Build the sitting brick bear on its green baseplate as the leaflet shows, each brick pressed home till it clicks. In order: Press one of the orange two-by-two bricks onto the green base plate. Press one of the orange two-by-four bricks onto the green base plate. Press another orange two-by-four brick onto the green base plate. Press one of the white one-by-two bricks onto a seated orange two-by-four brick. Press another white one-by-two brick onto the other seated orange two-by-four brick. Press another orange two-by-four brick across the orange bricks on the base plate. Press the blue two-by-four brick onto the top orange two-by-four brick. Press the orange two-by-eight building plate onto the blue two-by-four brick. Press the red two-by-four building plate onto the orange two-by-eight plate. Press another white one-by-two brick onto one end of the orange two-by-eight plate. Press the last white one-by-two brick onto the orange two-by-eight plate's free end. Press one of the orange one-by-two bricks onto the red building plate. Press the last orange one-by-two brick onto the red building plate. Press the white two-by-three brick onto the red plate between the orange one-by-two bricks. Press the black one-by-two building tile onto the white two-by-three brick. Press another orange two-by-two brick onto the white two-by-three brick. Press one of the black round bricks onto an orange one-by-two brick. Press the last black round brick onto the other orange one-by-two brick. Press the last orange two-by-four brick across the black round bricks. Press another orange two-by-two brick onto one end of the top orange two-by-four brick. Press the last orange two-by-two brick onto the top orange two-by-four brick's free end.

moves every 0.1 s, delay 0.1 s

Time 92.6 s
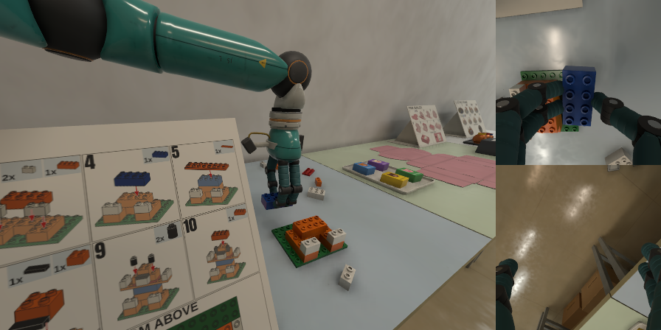C523 R627508244500600500413500549126t500425646i512574647m488574647e624446169 L523547325498600495471504596025t500521645i512479646m488479646e455475309 E522522

L530509485
L518511492500498500500
L508509496
L502503499
hold
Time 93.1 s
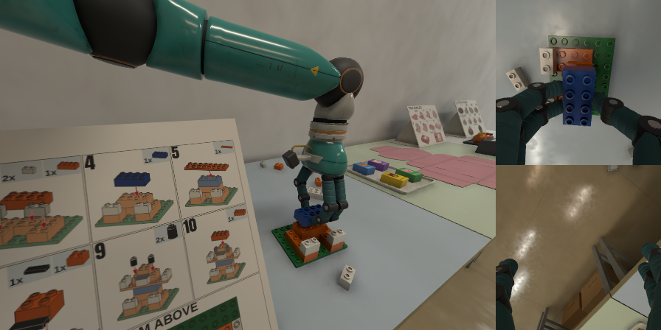C523 R627508244500600500413500549126t500425646i512574647m488574647e624446169 L534551320497600494466505594025t500521645i512479646m488479646e464478307 E522522

hold
L499502500500500497500
L498504499500500496500
L498505500500500497500
L500505500
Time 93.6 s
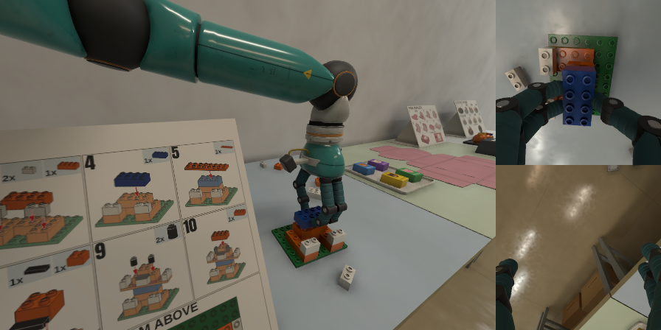C523 R627508244500600500413500549126t500425646i512574647m488574647e624446169 L534552320502600494466506594025t500521645i512479646m488479646e461479307 E522522

L500504500
hold
L500501500
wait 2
L500504500
L500506500
L500508500
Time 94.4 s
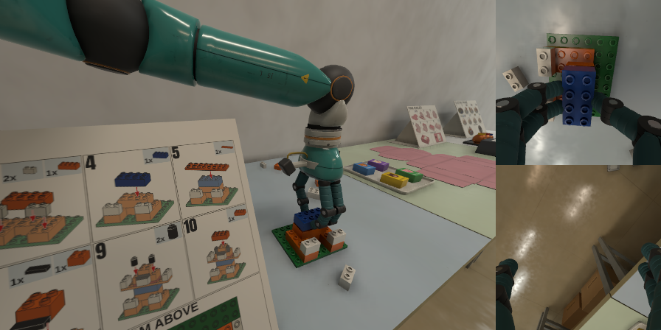C523 R627508244500600500413500549126t500425646i512574647m488574647e625446170 L534553320502600494466506594025t500521644i512479646m488479646e462480307 E522522

L500510500
L500512500
L500514500
hold
hold
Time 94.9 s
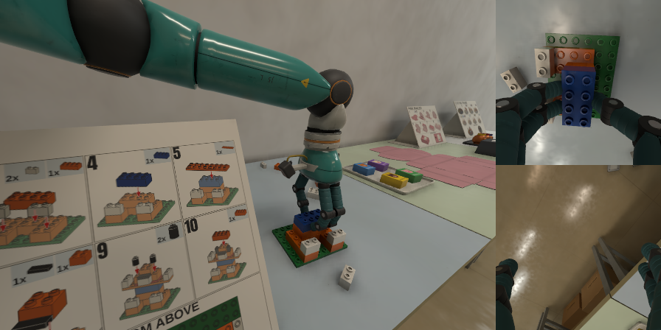C523 R627508244500600500413500549126t500425646i512574647m488574647e625446170 L534554320502600494466506594024t500520644i512479646m488479646e462481307 E522522

L500513500
L500514500
L500515499
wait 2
L500507500
L500502500t500476490i500520494m500521493
L500501500t500491497i500507498m500507498
Lt500501500i500499500m500499500
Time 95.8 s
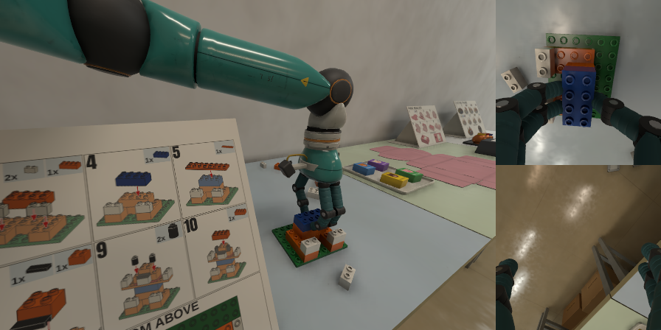C523 R627508244500600500413500549126t500425646i512574647m488574647e624446170 L534554320502600494466506594025t500521644i512478646m488479646e461480308 E522522

Lt500502500i500498500m500498500
Lt500503500i500498500m500498500
Lt500503500i500497500m500497500
hold
Lt500502500i500497500m500497500
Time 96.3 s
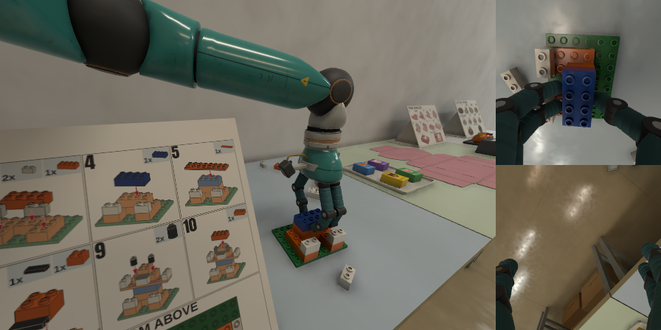C523 R627508244500600500413500549126t500425646i512574647m488574647e624446169 L534554320502600494466506594032t500525644i512475646m488476646e461480307 E522522

Lt500502501m500497500
Lt500503501i500498500
L500499500
L500491500
L500481500
L500475499t500495499i500504499m500504499
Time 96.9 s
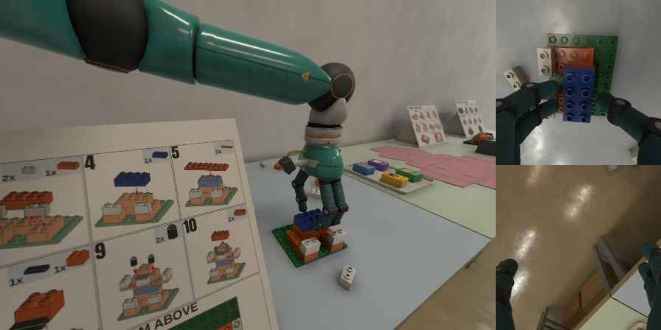C523 R627508244500600500413500549126t500425646i512574647m488574647e624446169 L534550320502600495466506594040t500529645i512472646m488472647e461478308 E522522

L500475499t500498500i500502500m500503500
L500484500t500494499i500505499m500505499
Lt500501501i500500501m500500501
hold
Lt500498501i500502501m500503501
Lt500490500i500511500m500511500
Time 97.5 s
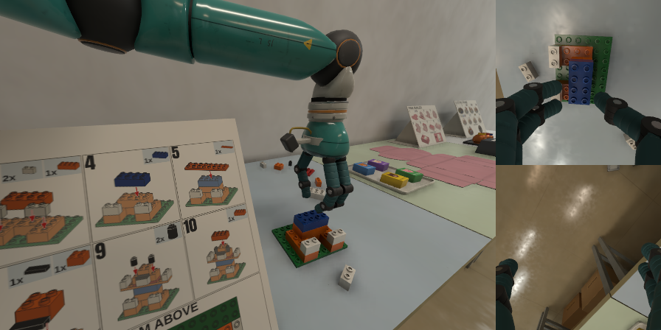C523 R627508244500600500413500549126t500425646i512574647m488574647e624446169 L534543320502600494466506594034t500526645i512474646m488474647e460474308 E522522

Lt500491497i500507498m500507498
Lt500498500i500503500m500503500
Lt500498499i500502499m500503499
Lt500486495i500511496m500512496
Lt500499501i500502500m500502500
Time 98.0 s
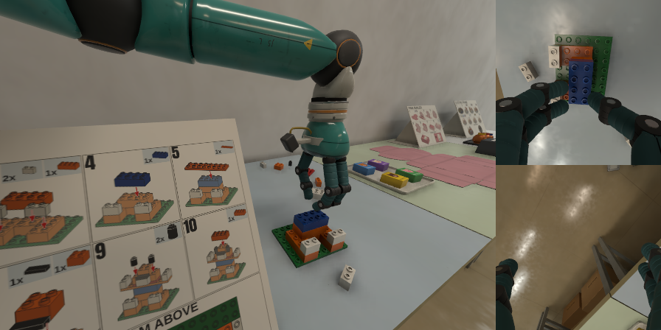C523 R627508244500600500413500549126t500425646i512574647m488574647e624446169 L534543320502600494466506594012t500514643i512485645m488486645e460474308 E522522

Lt500496499i500503499m500504499
Lt500488495i500510497m500510497
Lt500501501i500499501m500499501
Lt500496500i500503500m500503500
Lt500510504i500493503m500492503
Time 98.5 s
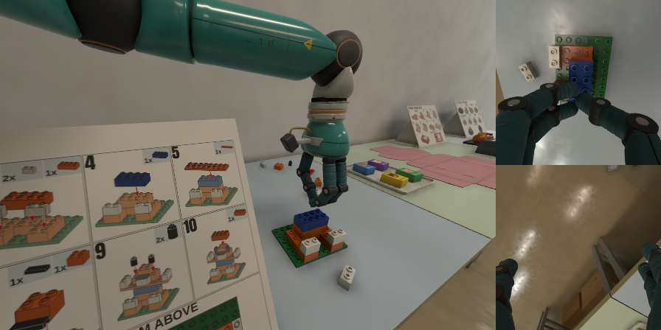C523 R627508244500600500413500549126t500425646i512574647m488574647e624446169 L534543319502600494466506594001t500508643i512490644m488491645e460474308 E522522

Lt500508503
Li500495502
Lt500512504i500490503m500489503
Lt500528506i500472506m500472506
Lt500544503i500456503m500456503
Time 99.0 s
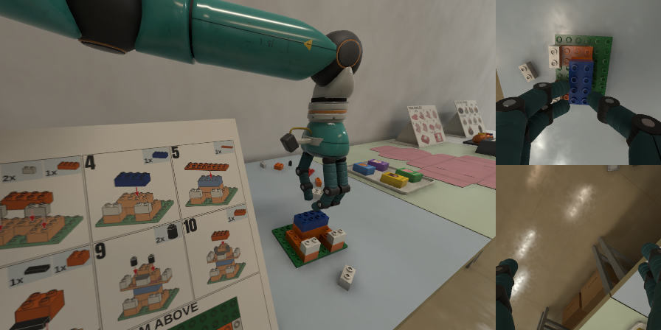C523 R627508244500600500413500549126t500425646i512574647m488574647e624446169 L534543319502600494466506594034t500527649i512475650m488475650e460474308 E522522

Lt500548497i500456498m500456498
Li500466494m500466494
Lt500518495
hold
Li500497499m500497499
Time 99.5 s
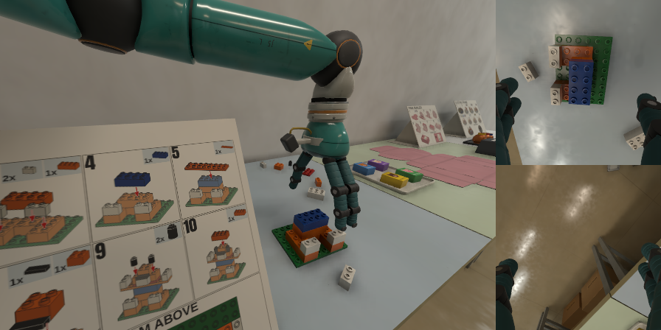C523 R627508244500600500413500549126t500425646i512574647m488574647e624446169 L534543319502600494466506594126t500575646i512427647m488427647e460474308 E522522

L498500502t500497500i500502500m500502500
L488498508t500494502i500504502m500504502
L476496515t500497500i500503500m500503500
L465497522t500496501i500504501m500504501
L458500527t500486504i500512503m500512503
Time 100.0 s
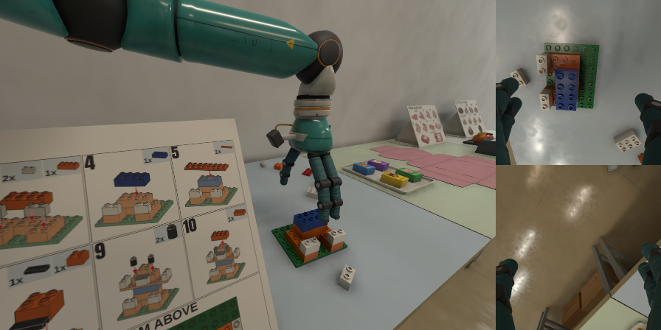C523 R627508244500600500413500549126t500425646i512574647m488574647e624446169 L525542326502600495466506594122t500570647i512431647m488431647e452473310 E522522

L455501528t500498499i500503499m500503499
L454500526t500501497
L453501521t500504497i500499498m500499498
L451501516t500499499i500502499m500502499
L450502507t500495500i500504500m500504500
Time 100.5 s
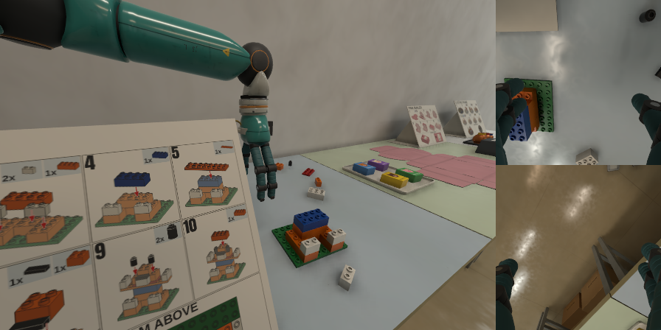C523 R627508244500600500413500549126t500425646i512574647m488574647e624446169 L499542338502600495466506594113t500566646i512436647m488437647e431472311 E522522

L448503500t500494500i500504500m500504500
L449504493i500504500m500504500
L450503488i500504500m500504500
L451504482t500498500i500504500m500504500
L452504478t500494500i500505500m500504500
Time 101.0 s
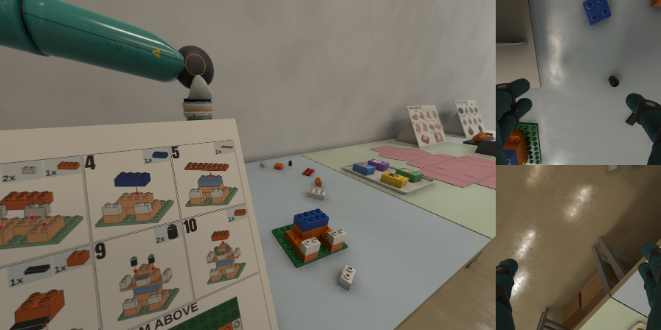C523 R627508244500600500413500549126t500425646i512574647m488574647e624446169 L472544334502600495466505594100t500560646i512442647m488443647e405469304 E522522

L454504476t500497500i500505500m500504500
L454504476t500494500i500505500m500504500
L454505476t500498500i500505500m500505500
L454504476t500494500i500505500m500505500
L454504476t500493500i500505500m500505500
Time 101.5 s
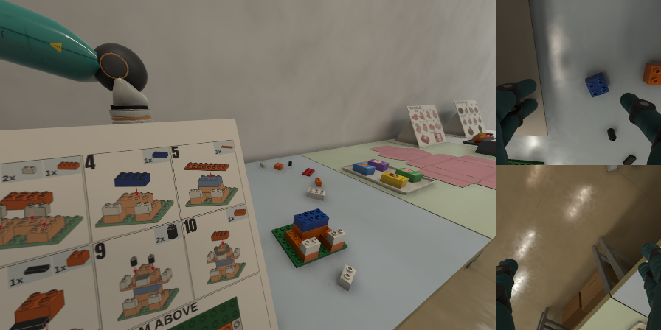C523 R627508244500600500413500549126t500425646i512574647m488574647e624446169 L446546321502600495466505594087t500554646i512450647m488449647e383463290 E522522

L454504476i500505500m500505500
L454504476t500494499i500505500m500505500
L454504476i500505498m500505499
L453504476t500495497i500505496m500505497
L453504476t500496496i500505493m500505494
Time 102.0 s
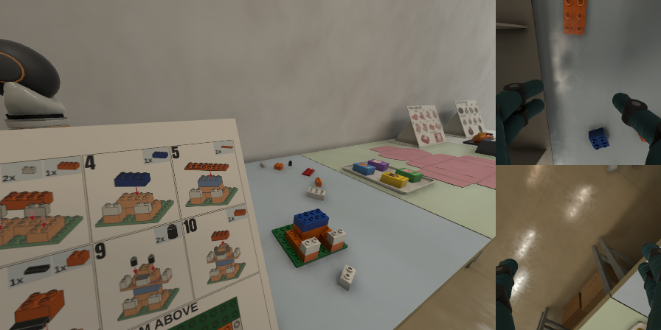C523 R627508244500600500413500549126t500425646i512574647m488574647e624446169 L421549307502600495466505594069t500544644i512458645m488457645e370452270 E522522

L454505476t500496494i500504493m500505493
L455506477500500500500t500495492i500504493m500504493
L462512480i500504495m500504494
L469520484t500497495i500505493m500504493
L481524490m500504494
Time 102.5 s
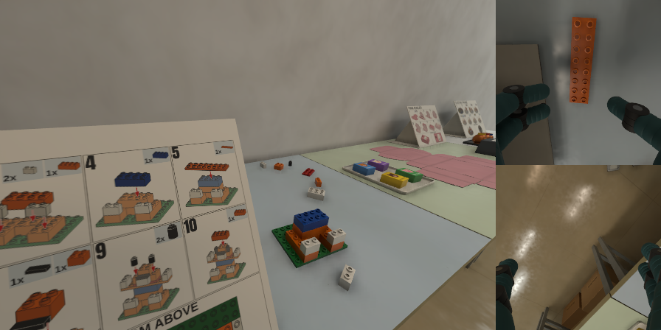C523 R627508244500600500413500549126t500425646i512574647m488574647e624446169 L399555296502600495466505594054t500537635i512466634m488465635e366443257 E522522

L492522496t500499498
L498513499t500498497
L500504500t500495497i500502499m500502499
Lt500495501i500504498m500504498
Lt500501501i500503500m500503500
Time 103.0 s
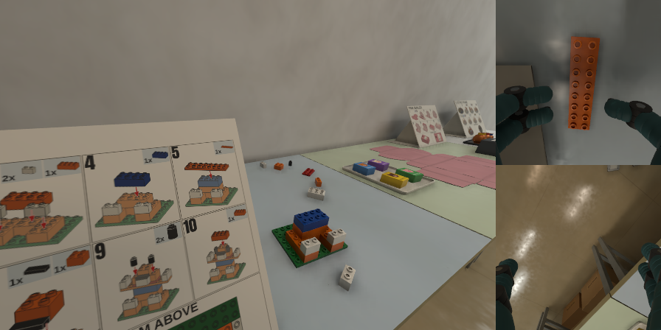C523 R627508244500600500413500549126t500425646i512574647m488574647e624446169 L397561295502600495466505594045t500532631i512470630m488469630e366445259 E522522

Lt500499500i500502500m500502500
Lt500493496i500506499m500506499
Lt500499499i500501500m500501500
Lt500494497i500504499m500504499
Lt500502500i500497501m500497501
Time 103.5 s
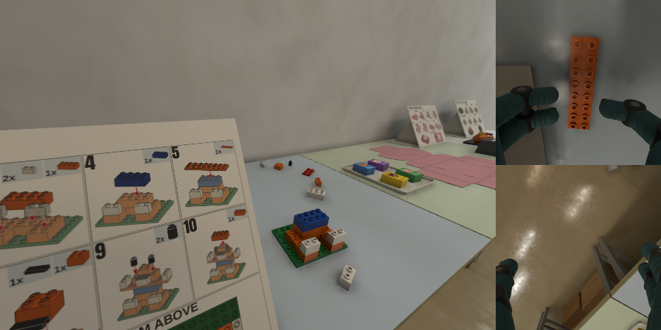C523 R627508244500600500413500549126t500425646i512574647m488574647e624446169 L397561295502600495466505594036t500527629i512474630m488474630e366446259 E522522

hold
hold
L501512500t500501500
L502522501
L501523500
L500517500
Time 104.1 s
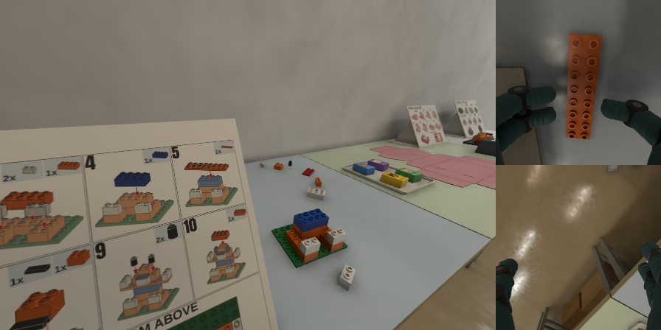C523 R627508244500600500413500549126t500425646i512574647m488574647e624446169 L397568295502600495466506594042t500530629i512471630m488471631e366450263 E522522

L500509500
L500503500
hold
Lt500495500i500504500m500504500
Lt500494500i500505500m500505500
Li500505500m500505500
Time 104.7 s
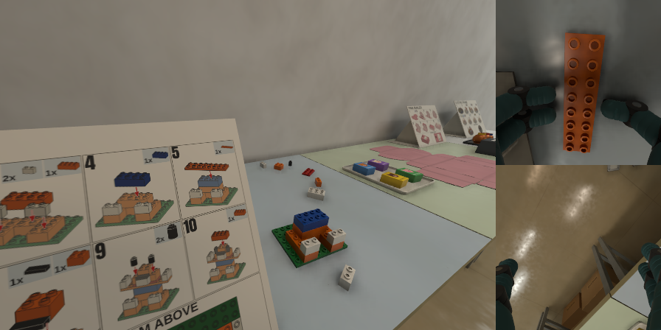C523 R627508244500600500413500549126t500425646i512574647m488574647e624446169 L397570295502600495466505594037t500528629i512473630m488473631e367452265 E522522

Lt500497500i500505500m500505500
Li500505500m500505500
Lt500498500i500505500m500505500
Lt500497500i500505500m500505500
Lt500501500i500501500m500501500
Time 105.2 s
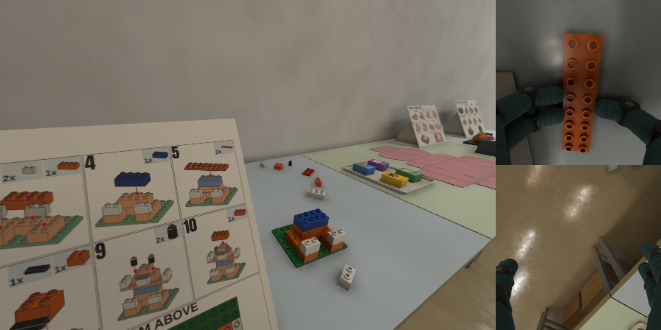C523 R627508244500600500413500549126t500425646i512574647m488574647e624446169 L397570295502600495466505594026t500523630i512480631m488480631e367452265 E522522

Lt500499499i500501499m500501499
Lt500498498i500502499m500502499
Lt500496498i500503499m500503499
hold
Lt500497499
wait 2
L500499500
hold
L500498500
L500496500t500495499i500504499m500504499
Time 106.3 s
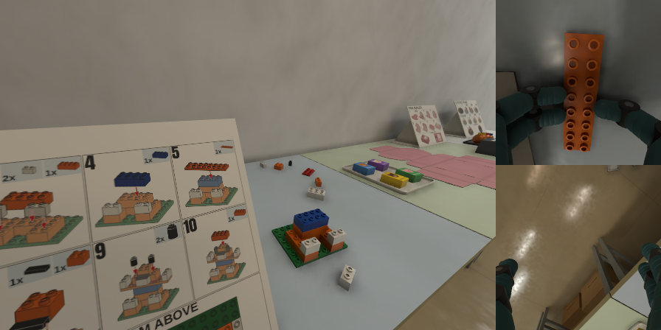C523 R627508244500600500413500549126t500425646i512574647m488574647e624446169 L397570295502600495466505594025t500523629i512481631m488481630e367452264 E522522

L500494500
L500491500t500494498i500505498m500505498
L501484501
L505478502
L516474508
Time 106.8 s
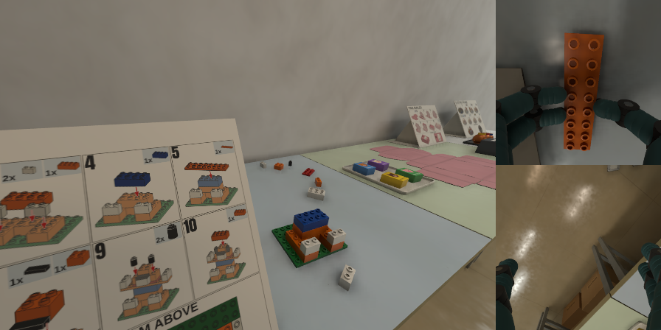C523 R627508244500600500413500549126t500425646i512574647m488574647e624446169 L397565295502600495466505594025t500523630i512481631m488481631e366449262 E522522

L529474515
L540481521
L546491524
L548495525e512521534
L548495525
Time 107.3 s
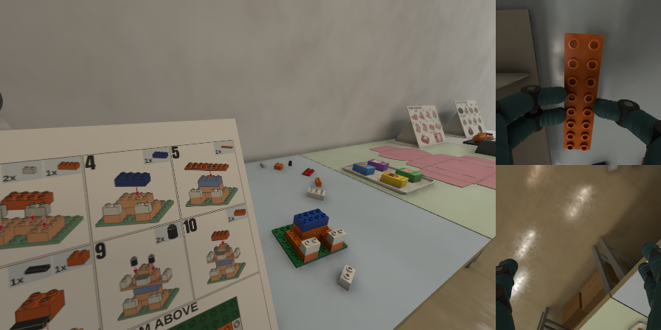C523 R627508244500600500413500549126t500425646i512574647m488574647e624446169 L417554305502600495466505594025t500523630i512481631m488481631e370453271 E522522

L548494525
L548497524
L549495526
L549495525
L548495524
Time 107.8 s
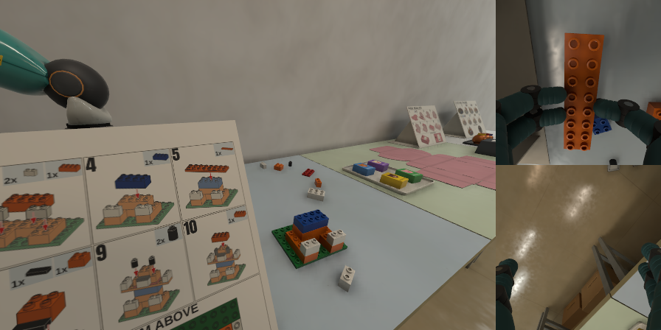C523 R627509244500600500413500549126t500425646i512574647m488574647e624446169 L443552319502600495466506594025t500523630i512481631m488481631e384465290 E522522

L548495525e537511531
L548495525
L548495524
L549493524501499499500
L550496521
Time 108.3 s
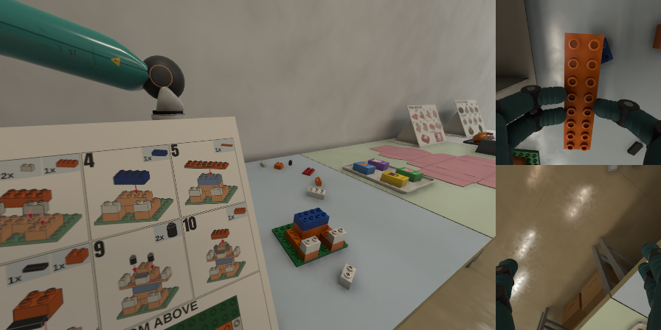C523 R627507244500600500413500549126t500425646i512574647m488574647e624445169 L467548331502600495466506594025t500523630i512481631m488481631e401469303 E522522

L552496516
L553496511
L553496503
L553497496
L552498487501500500500
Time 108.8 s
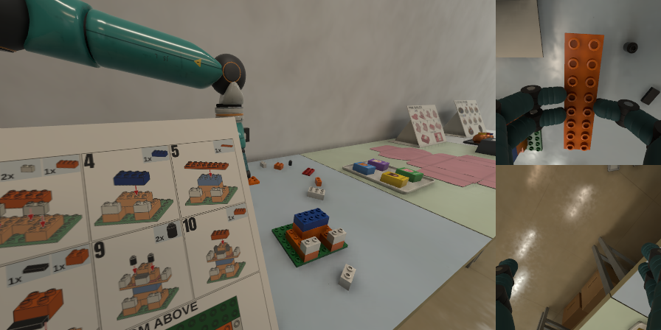C523 R627508244500600500413500549126t500425646i512574647m488574647e624445169 L495546338502600494465506594025t500523630i512481631m488481631e427473311 E522522

L550499480
L548499474
L545500472
L542501473
L537503476e533500493
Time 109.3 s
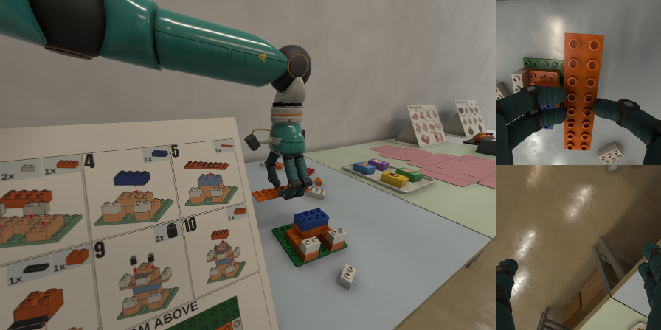C523 R627508244500600500413500549126t500425646i512574647m488574647e624445169 L522545327502600495465506594025t500523630i512481631m488481631e449475311 E522522

L525510483
L514515491
L505513496
hold
hold
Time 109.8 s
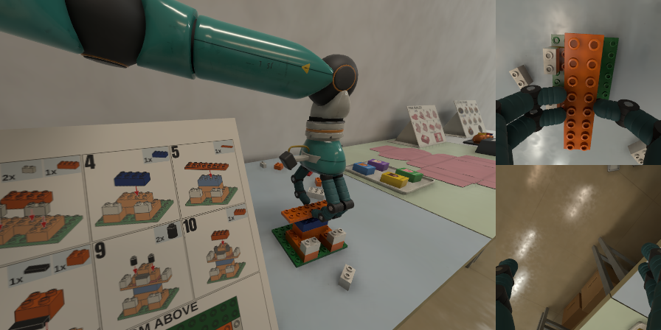C523 R627508244500600500413500549126t500425646i512574647m488574647e624446169 L534550319502600495465505594025t500523630i512481631m488481631e461478308 E522522

hold
L500502500502499501500
L501504500504499501500
L501505499
L500505500
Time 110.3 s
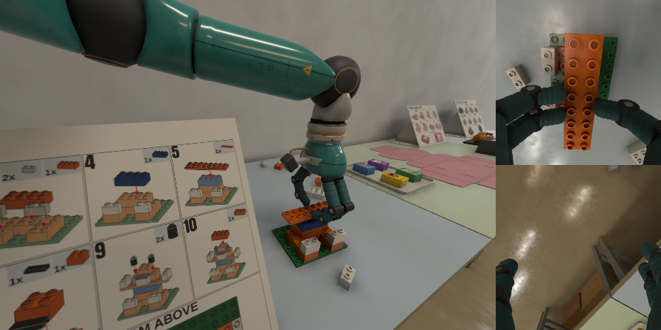C523 R627508244500600500413500549126t500425646i512574647m488574647e624446169 L534551319501600498464502593025t500523630i512481631m488481631e461478308 E522522

hold
L500501500
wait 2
Lt500497498i500503499m500503499
Lt500499500i500501500m500501500
L500500500t500502500i500498500m500498500
Lt500503500i500497500m500497500
Lt500505500i500495500m500495500
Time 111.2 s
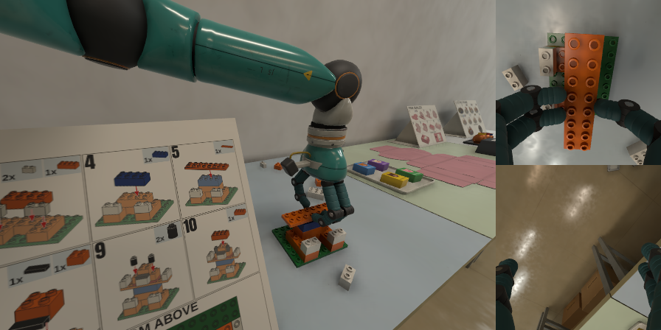C523 R627508244500600500413500549126t500425646i512574647m488574647e624446169 L534552319501600498464502593028t500525630i512480631m488480631e461478308 E522522

Lt500503500i500495500m500495500
hold
hold
Lt500499500
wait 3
L500497500
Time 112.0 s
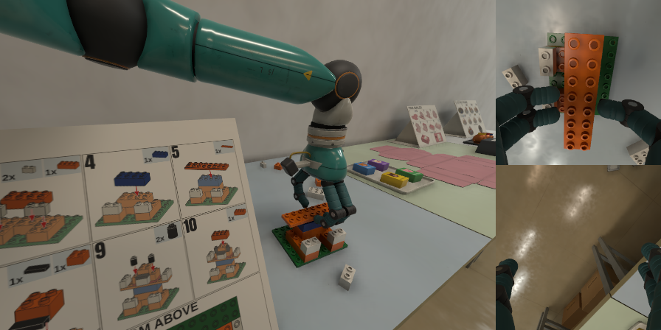C523 R627508244500600500413500549126t500425646i512574647m488574647e624446169 L534552319501600498464502593034t500527630i512475631m488475631e461478308 E522522

L500494500499500500500
L500493500498500500500t500491500i500509500m500509500
L500496500497500500500t500488500i500512500m500512500
L500499500t500489500i500512500m500512500
Lt500492499i500506499m500506499
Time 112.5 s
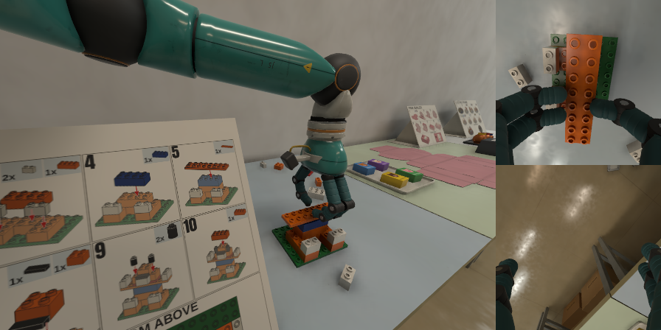C523 R627508244500600500413500549126t500425646i512574647m488574647e624446169 L534550319501600495464505593017t500518630i512483631m488483631e461477308 E522522

Lt500504499i500501499m500501499
Lt500500497i500505497m500505497
Lt500499500i500503500m500503500
Lt500496501i500502501m500502501
Lt500497500i500501500m500501500
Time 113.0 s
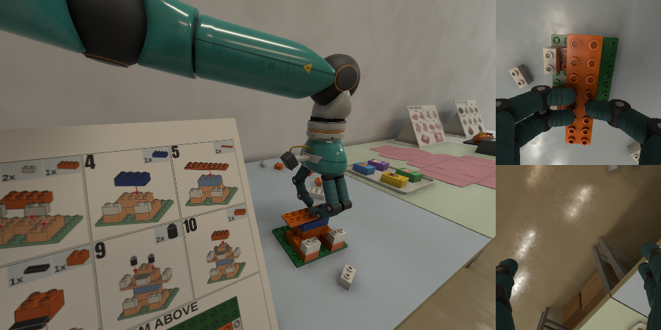C523 R627508244500600500413500549126t500425646i512574647m488574647e624446169 L534550319501600495464505593007t500514629i512490630m488490630e461478308 E522522

L500501500t500498500i500500501m500500501
L500504500t500496498i500503499m500503499
L500506500t500499501i500500501m500500501
L500507500m500499500
L500508500i500498501m500498501
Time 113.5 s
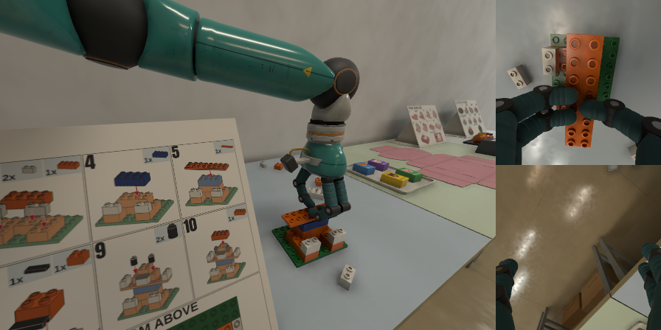C523 R627508244500600500413500549126t500425646i512574647m488574647e624446169 L534551319502600495464505593002t500510628i512491630m488491630e461478308 E522522

L499511500t500502502
L499513500
L500515500t500503503i500498502m500498502
L500515500
L499513500t500504504i500497503m500497503
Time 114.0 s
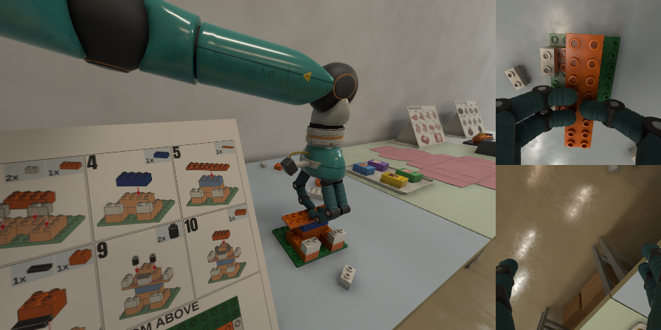C523 R627508244500600500413500549126t500425646i512574647m488574647e625446170 L535553319502600496464505593002t500510627i512491629m488491629e462479308 E522522

hold
Lt500501501i500499501m500499501
Lt500499501i500501501m500501501
L499509500t500497500i500502500m500502500
L499503500t500496500i500503500m500503500
L499494501
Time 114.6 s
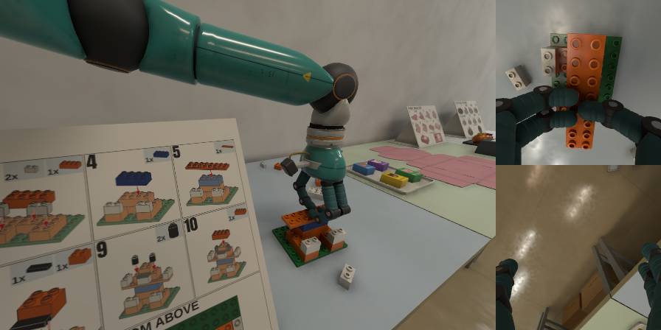C523 R627508244500600500413500549126t500425646i512574647m488574647e624446170 L535552319502600495464505593000t500507626i512493627m488493627e462479308 E522522

L499483502500500500500t500499501i500501501m500501501
L500472501t500505503i500496503m500496503
L500470500
L500477499
Lt500502501
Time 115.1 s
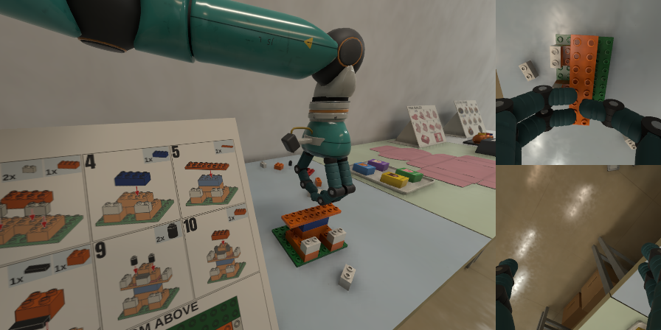C523 R627508244500600500413500549126t500425646i512574647m488574647e624445169 L534541319502600496465505593003t500510628i512490630m488490630e460474309 E522522

Lt500501501
hold
hold
R500500500 L500500500 B501499500
B503497498
B508493495
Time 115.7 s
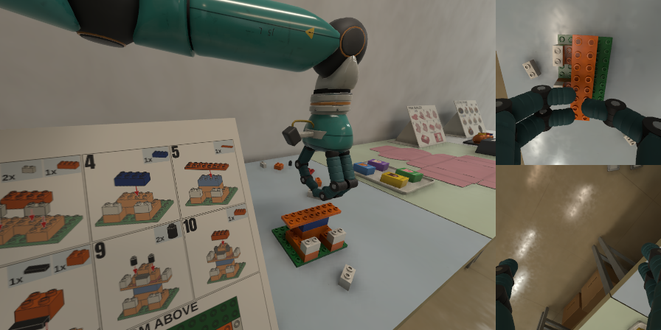C523 R627508244500600500413500549126t500425646i512574647m488574647e625446169 L534540319502600495465505593005t500512629i512490630m488490630e461472309 E522522

B513487492
B518482490
B522478488
B526474485
B530471483
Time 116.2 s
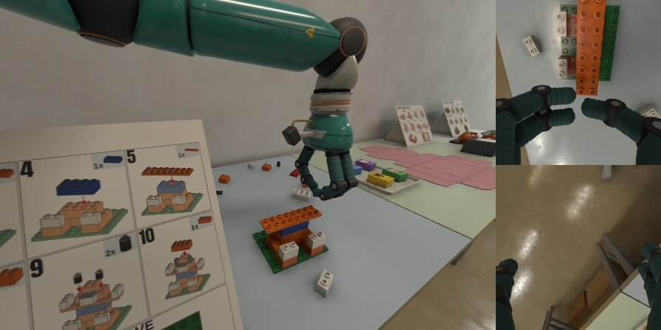C523 R627508244500600500413500549126t500425646i512574647m488574647e624446169 L534540319502600495465505593005t500512629i512490630m488490630e460472309 E522522

B533468481
B535466480
B536464479
B537463478
B538462478
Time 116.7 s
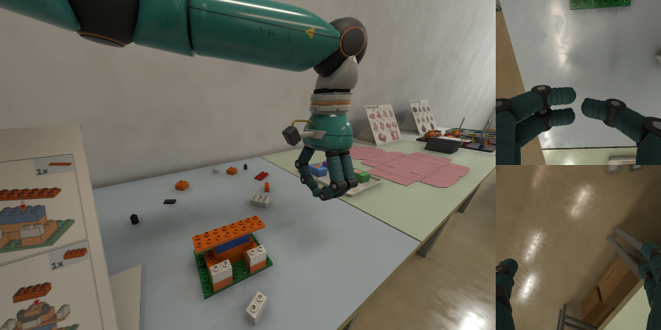C523 R627508244500600500413500549126t500425646i512574647m488574647e627446169 L534540319502600495465505593005t500512629i512490630m488490630e464472310 E522522

B538462478
B537463478
B535465479
B533467481
B530470482
